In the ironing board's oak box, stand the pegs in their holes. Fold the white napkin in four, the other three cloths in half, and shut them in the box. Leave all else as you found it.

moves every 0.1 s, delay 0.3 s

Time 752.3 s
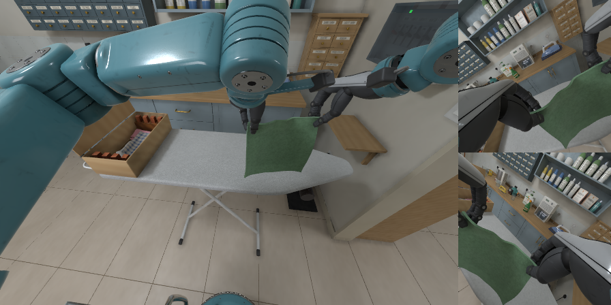C542 R554548334481598507484489598000t515542623i520555624m504556624e623523262 L513548327516598513515510402000t516460624i522445625m504446624e438518307 E506543

hold
hold
hold
hold
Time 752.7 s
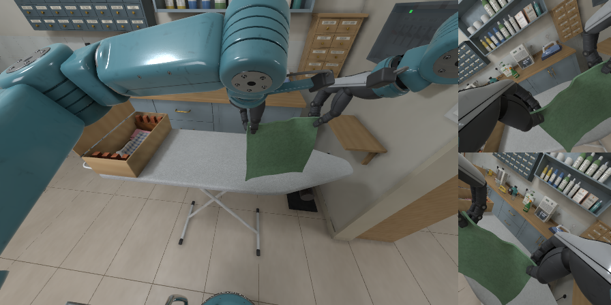C542 R554548334481598507484489598000t515542623i520555624m504556624e623523262 L513548327516598513515510402000t516460624i522445625m504446624e438518307 E506543

hold
hold
hold
hold
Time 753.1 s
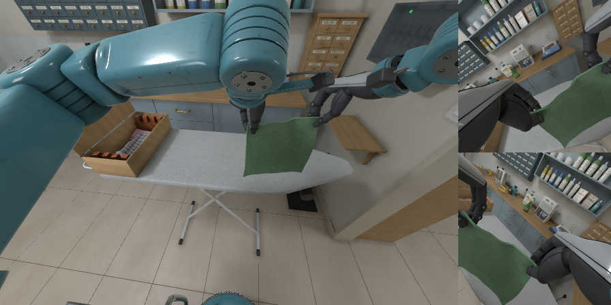C542 R554548334481598507484489598000t515542623i520555624m504556624e623523262 L513548327516598513515510402000t516460624i522445625m504446624e438518307 E506543

hold
hold
hold
hold
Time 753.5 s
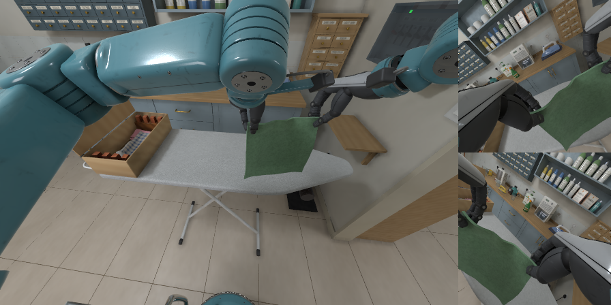C542 R554548334481598507484489598000t515542623i520555624m504556624e623523262 L513548327516598513515510402000t516460624i522445625m504446624e438518307 E506543

hold
hold
hold
hold
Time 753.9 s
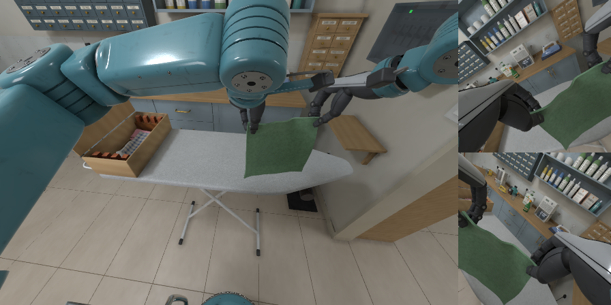C542 R554548334481598507484489598000t515542623i520555624m504556624e623523262 L513548327516598513515510402000t516460624i522445625m504446624e438518307 E506543

hold
hold
hold
hold
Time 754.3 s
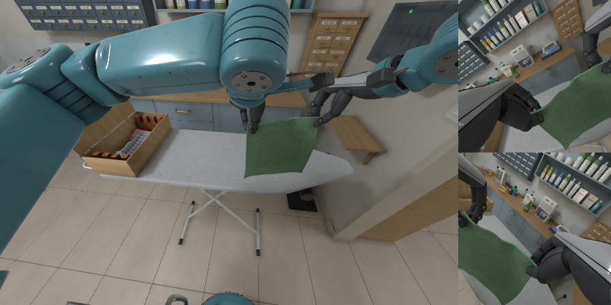C542 R554548334481598507484489598000t515542623i520555624m504556624e623523262 L513548327516598513515510402000t516460624i522445625m504446624e438518307 E506543

hold
hold
hold
hold
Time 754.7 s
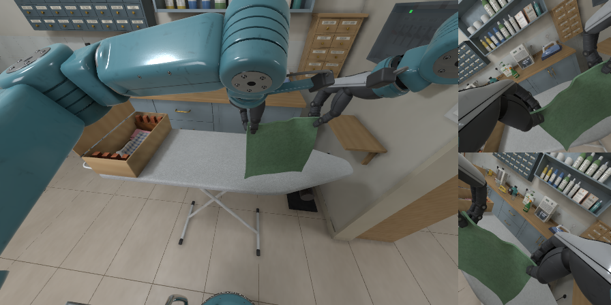C542 R554548334481598507484489598000t515542623i520555624m504556624e623523262 L513548327516598513515510402000t516460624i522445625m504446624e438518307 E506543

hold
hold
hold
hold
